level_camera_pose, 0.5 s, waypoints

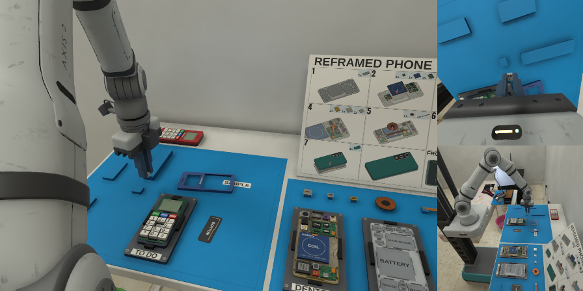R -199 456 616, 0 100 0, 45 0 89, 11. Camera 518, -3 54 84, 100 6 0
R450614404500600500545500589011

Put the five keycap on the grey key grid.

R461615374501600500527500596009
